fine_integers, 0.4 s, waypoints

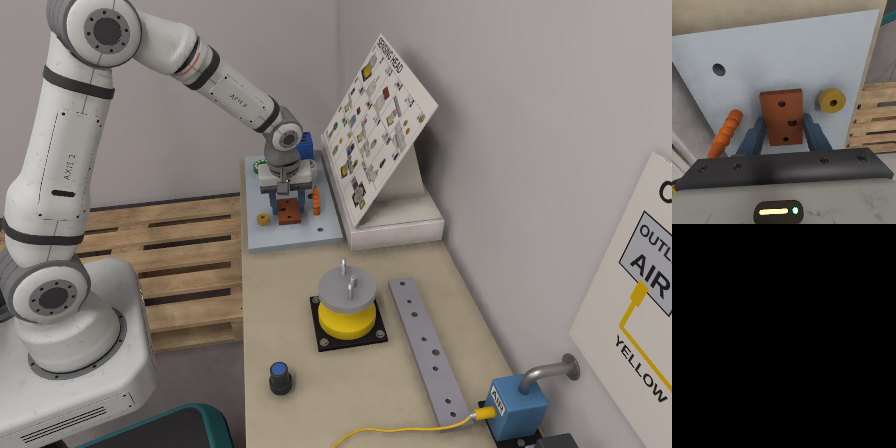R 525 159 17, 5 16 -99, -96 28 0, 49. Camera 267 -688 673, 32 71 -63, 91 -42 -2
52518,15909,1727,-18042,23971,1557,4947

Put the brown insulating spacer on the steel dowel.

52564,15432,5046,-16346,24998,1409,3973
